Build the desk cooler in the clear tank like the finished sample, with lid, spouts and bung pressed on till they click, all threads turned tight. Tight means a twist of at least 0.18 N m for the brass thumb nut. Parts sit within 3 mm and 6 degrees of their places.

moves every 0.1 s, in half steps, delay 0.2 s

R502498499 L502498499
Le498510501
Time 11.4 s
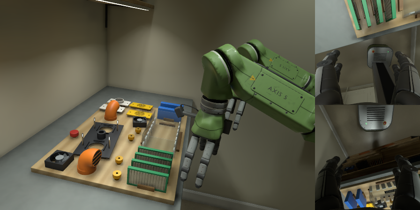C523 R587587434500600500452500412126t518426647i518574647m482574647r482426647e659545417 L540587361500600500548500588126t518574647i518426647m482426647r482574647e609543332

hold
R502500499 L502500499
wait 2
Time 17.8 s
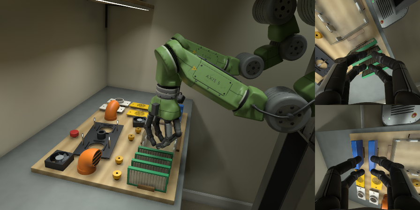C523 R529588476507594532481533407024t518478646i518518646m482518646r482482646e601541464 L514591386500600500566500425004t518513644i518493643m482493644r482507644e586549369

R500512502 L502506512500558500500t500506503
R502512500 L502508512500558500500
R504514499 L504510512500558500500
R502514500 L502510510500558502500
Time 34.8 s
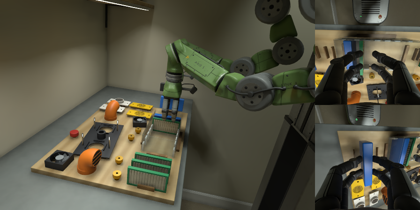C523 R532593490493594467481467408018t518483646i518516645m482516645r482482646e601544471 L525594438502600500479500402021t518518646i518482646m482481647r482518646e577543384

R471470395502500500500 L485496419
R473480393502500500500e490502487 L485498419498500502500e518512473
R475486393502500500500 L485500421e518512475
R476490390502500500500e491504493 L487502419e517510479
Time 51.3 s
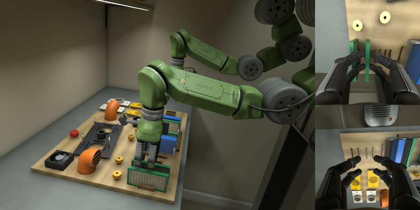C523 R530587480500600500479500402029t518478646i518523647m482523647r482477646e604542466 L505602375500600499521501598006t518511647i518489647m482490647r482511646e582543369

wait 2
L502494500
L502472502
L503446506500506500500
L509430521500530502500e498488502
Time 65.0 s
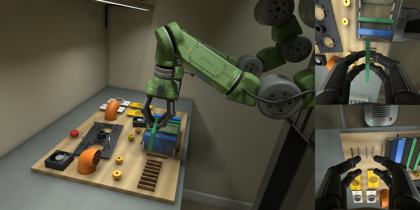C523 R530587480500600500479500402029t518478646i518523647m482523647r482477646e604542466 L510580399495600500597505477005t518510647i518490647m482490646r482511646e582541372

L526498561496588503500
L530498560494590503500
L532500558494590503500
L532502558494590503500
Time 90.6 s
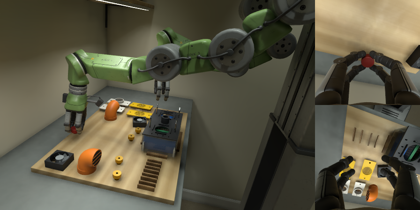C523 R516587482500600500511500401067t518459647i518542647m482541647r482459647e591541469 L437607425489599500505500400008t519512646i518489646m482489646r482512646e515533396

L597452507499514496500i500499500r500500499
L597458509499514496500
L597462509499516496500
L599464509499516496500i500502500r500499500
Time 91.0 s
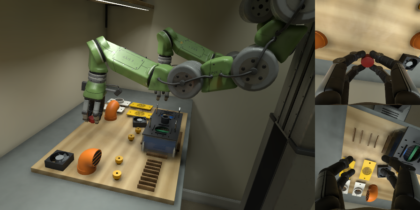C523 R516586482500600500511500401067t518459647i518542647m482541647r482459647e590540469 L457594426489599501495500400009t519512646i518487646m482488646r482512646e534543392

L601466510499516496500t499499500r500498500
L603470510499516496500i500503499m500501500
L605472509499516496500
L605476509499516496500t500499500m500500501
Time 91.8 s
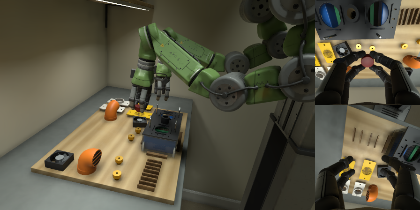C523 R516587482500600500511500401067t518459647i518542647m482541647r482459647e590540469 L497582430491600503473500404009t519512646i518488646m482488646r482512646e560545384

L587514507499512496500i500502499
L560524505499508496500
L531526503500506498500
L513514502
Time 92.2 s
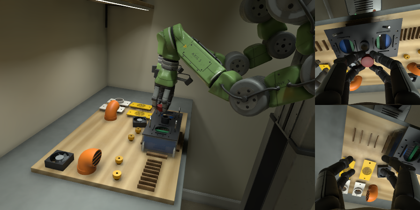C523 R516587482500600500511500401067t518459647i518542647m482541647r482459647e590540469 L517581432492600503463500407009t519512646i518488647m482488647r482512646e571544377

hold
L502500500
hold
L502504498t500494497i500510496m500508496r500491496
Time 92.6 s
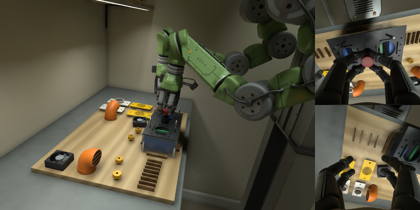C523 R516587482500600500511500401067t518459647i518542647m482541647r482459647e590540469 L521585433493600503461500408009t519512646i518488646m482488647r482512646e573546376

L502510500t500485493i500522489m500521489r500478489
L502510500t500477487i500533479m500532480r500467480
Lt499477487i500534478m500531480r500467479
Lm500527483r500470481
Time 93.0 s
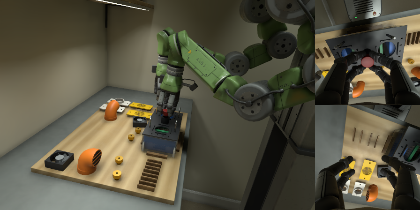C523 R516587482500600500511500401067t518459647i518542647m482541647r482459647e590540469 L521586433493600503461500408004t519509645i518490645m482491645r482509645e573547376

L502500500
hold
hold
L500500502498500502500
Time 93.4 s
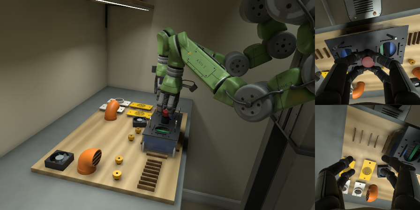C523 R516587482500600500511500401067t518459647i518542647m482541647r482459647e590540469 L520587433493600503461500408000t521507644i518491645m482495643r482506644e573547375

hold
hold
L502502498
L502506498
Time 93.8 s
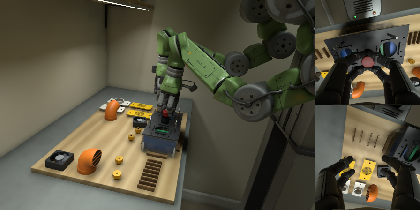C523 R516587482500600500511500401067t518459647i518542647m482541647r482459647e590540469 L520587433493600502461499408000t521507644i518491645m482495643r482506644e573547376

L502506500
L504508499
L504512499
L502516498
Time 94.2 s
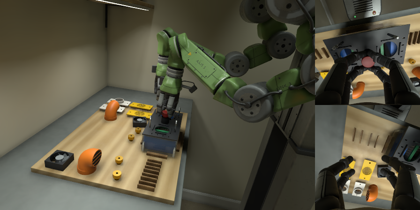C523 R516587482500600500511500401067t518459647i518542647m482541647r482459647e590540469 L520588433492600502461499408000t521507644i518491645m482495643r482506644e573547376

L500518498
L500522498
L500528498
L500530498
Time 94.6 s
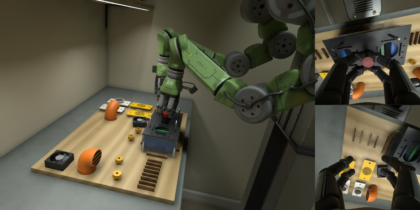C523 R516586482500600500511500401067t518459647i518542647m482541647r482459647e590540469 L520589433492600503461499408000t521506644i518491645m482495643r482506644e573548376

L502530498
L502532498
hold
L500532498
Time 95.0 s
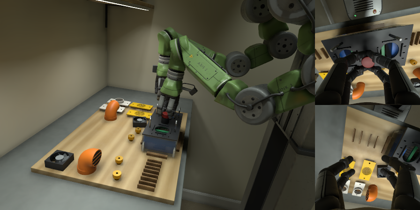C523 R517586482500600500511500401067t518459647i518542647m482541647r482459647e590540469 L520589433491600503461500408000t521504643i518491644m482496643r482506643e573549375

L500528498
L500520498
L500512498
L500506498
L502500498
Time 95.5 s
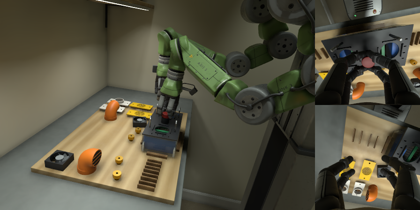C523 R517586482500600500511500401067t518459647i518542647m482541647r482459647e590541469 L520589433492600503461499408000t521504643i518492644m482496642r482506643e573548375

L502496498
L502494498
hold
hold
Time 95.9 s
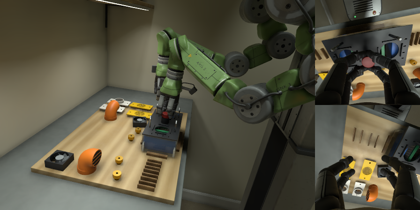C523 R516587482500600500511500401067t518459647i518542647m482541647r482459647e590541469 L520589433492600502461499408000t521504643i518492644m482496643r482506643e573548375

L502498498t497483490i500532480m500526483r500470481
L502500498t498492495i500521489m500515491r500481490
Lt498511502i500498499m500493501r500504500
Lt498524504i500481502m500477504r500521503
L501500496t497526503i500478502m500473504r500524503
Lt497523502i500478502m500478503r500526503
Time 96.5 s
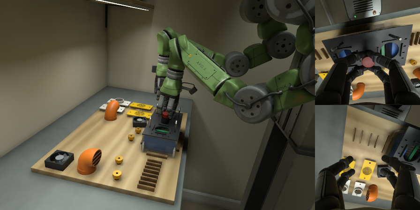C523 R516586482500600500511500401067t518459647i518542647m482541647r482459647e590540469 L520589433492600502461499408000t521506643i518491644m482495643r482507644e573548375

L501500496t499508500i500491500m500491500r500511500
Lt500499500i500498500m500498500r500502500
Li500502500m500501500r500498500
Lm500501500r500498500
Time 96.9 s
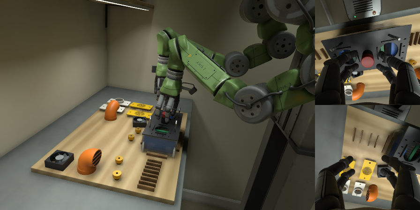C523 R516587482500600500511500401067t518459647i518542647m482541647r482459647e590540469 L520589433492600502461499408050t518533647i518468646m482469647r482533647e573548375

hold
Lr500499500
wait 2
L502488500t500495500i500505500m500505500r500495500
L502478500
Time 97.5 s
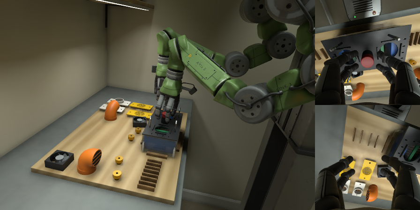C523 R516587482500600500511500401067t518459647i518542647m482541647r482459647e590540469 L520589433493600502461499408044t518530647i518470646m482470647r482530647e573548375

L502470500t500495500m500505500r500495500
L502470500t500495500i500504500m500505500r500495500
L500480498t500495500i500504500m500505500r500495500
L498492500500500498500t500495500i500504500m500505500r500495500
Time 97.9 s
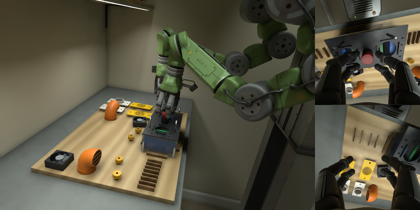C523 R516587482500600500511500401067t518459647i518542647m482541647r482459647e590540469 L520585433492600502461499408035t518525646i518474646m482474647r482526647e573546376

L496498501499500496500t500495500i500504500m500505500r500495500
L492500503499500494500t500495500i500504500m500505500r500495500
L491498504499500494500t500495500i500504500m500505500r500495500
L489498504497500494500t500495500i500504500m500505500r500495500
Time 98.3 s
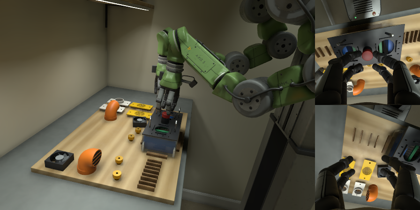C523 R516587482500600500511500401067t518459647i518542647m482541647r482459647e590540469 L520583433494600502461499408024t518518646i518479646m482480647r482520647e572544377

L491500504497500494500t500495500i500504500m500505500r500495500
L492498503499500496500t500495500i500504500m500505500r500495500
L494498503t500495500i500504500m500505500r500495500
L496498501500500498500t500495500i500504500m500506500r500495500
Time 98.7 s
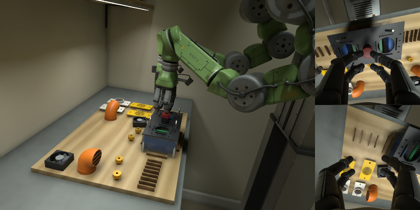C523 R516587482500600500511500401067t518459647i518542647m482541647r482459647e590540469 L517583434498600500461500408013t518512646i518484646m482486647r482514647e569542380

L500500498t500495500i500504500m500506500r500495500
L502502498i500504500m500505500r500495500
L502504500i500504500r500496500
L502506500i500505500m500503499
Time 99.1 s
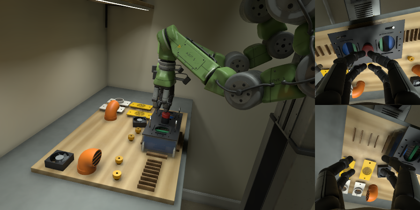C523 R516587482500600500511500401067t518459647i518542647m482541647r482459647e590540469 L516583435500600500461500408002t518506647i518488646m482492647r482508647e567541381

L502506500i500505500
L502508498i500501500r500497499
L502510498t500489495i500514493m500517492r500483492
L502516498t500473483i500537474m500539472r500461472
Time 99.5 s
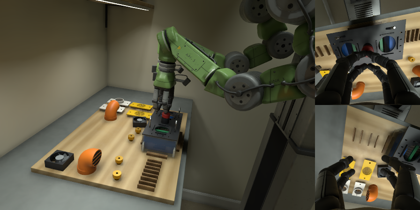C523 R516587482500600500511500401067t518459647i518542647m482541647r482459647e590540469 L516584435500600500461500408000t518505647i518491647m482493648r482507648e567542381

L502520500t500460465i500552447m500553444r500448444
L504524499t500459462i500553442m500554437r500447437
L504526499r500447438
L504528497t500461464i500553444m500553438r500447439
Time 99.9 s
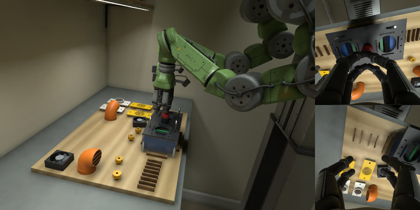C523 R516586482500600500511500401067t518459647i518542647m482541647r482459647e590540469 L516585435500600500461500408000t518502645i518493645m482496646r482504646e567543381

L504528497i500552445
L504526497m500553439
L504520497i500552446
L504514497
L504508497
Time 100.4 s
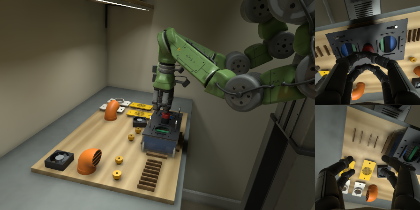C523 R517586482500600500511500401067t518459647i518542647m482541647r482459647e590541469 L516585435500600500461500408000t518502643i518493644m482496646r482504646e567543381

L504504497
hold
hold
R492500487502500500500 L504502497t500461466i500551447m500552440r500448441
